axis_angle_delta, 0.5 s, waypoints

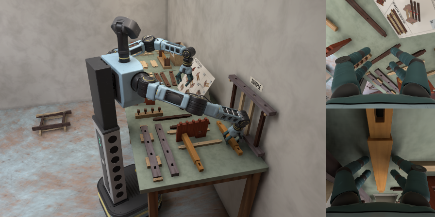R 522 -468 25, 11 32 -94, -95 32 0, 48, tips 18 -32 131, 19 32 131, -19 32 131, -19 -32 131. L 477 -5 232, -7 11 -99, 51 -85 -13, 42, tips 19 29 131, 19 -29 131, -19 -29 131, -19 29 131. Base. Camera -460 -1298 1010, 43 73 -53, 86 -51 0

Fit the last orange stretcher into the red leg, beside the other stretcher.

right position: 0.0 0.0 0.0; rotation: 0.84 0.37 0.40 0.2; gripper: 0.9; thumb: 0.0 3.3 -1.1; index: 0.0 -4.4 -1.8; middle: 0.0 -4.4 -1.8; ring: 0.0 4.4 -1.8
left position: 0.0 0.0 0.0; gripper: 4.2; thumb: 0.0 0.0 0.0; index: 0.0 0.0 0.0; middle: 0.0 -0.1 0.0; ring: 0.0 0.0 0.0
